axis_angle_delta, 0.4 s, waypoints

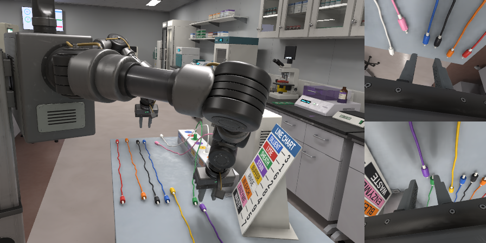R 425 -332 67, 15 42 -89, -94 33 0, 32. L 554 339 110, 15 42 -90, -94 35 0, 32. Base. Camera -117 -952 519, 55 79 -25, 83 -56 5

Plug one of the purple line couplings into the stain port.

right position: 0.7 2.1 -4.9; rotation: 0.54 0.07 -0.84 0.6
left position: 0.0 0.0 0.0; rotation: -0.58 0.05 0.81 0.1
base: 0.0 0.0 0.0
